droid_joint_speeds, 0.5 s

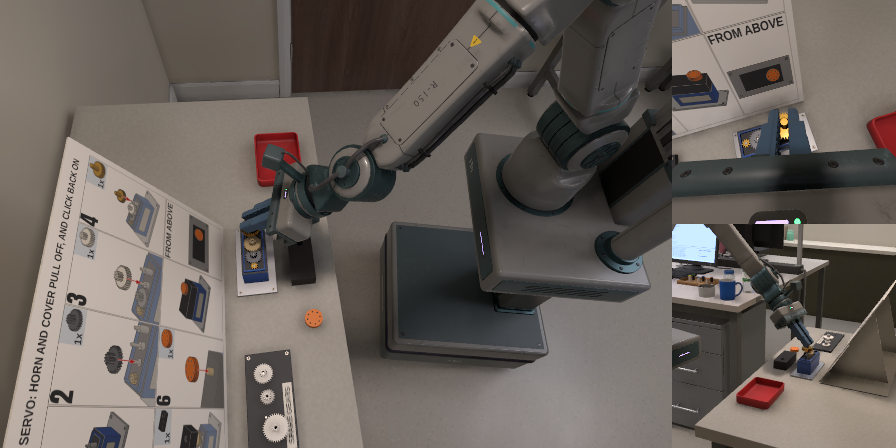R joints -21 25 8 116 -98 23 -63, 616 202 101, 72 -1 -70, -1 -100 0, 9. Torso joints 425. Camera 512 528 688, -5 -50 -87, -99 -5 9

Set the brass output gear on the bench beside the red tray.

[0.28, -0.13, 0.08, 0.42, -0.86, 0.00, 0.75, 1.00, 0.000]
